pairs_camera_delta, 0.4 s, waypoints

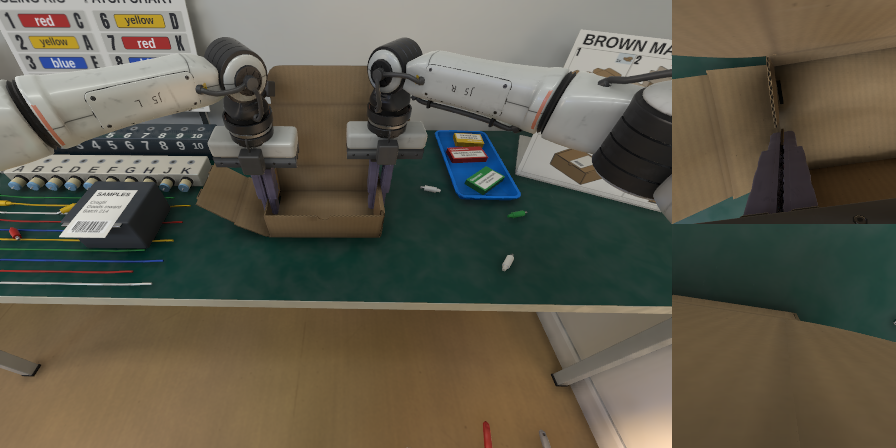R 83 -48 596, 0 67 74, 100 0 0, 8. L -127 -36 567, 0 61 79, 100 1 0, 2. Base. Head -3 49. Camera 1241, 0 -66 -75

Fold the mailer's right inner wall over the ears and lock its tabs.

R: position x=+1 y=+2 z=+4 rotation rx=-0.1 ry=+0.0 rz=+0.0 grip=-8 | L: position x=+0 y=+0 z=+7 rotation rx=-3.0 ry=-0.1 rz=+0.0 grip=-2 | base forward=+0 left=+0 turn_left=+0.0
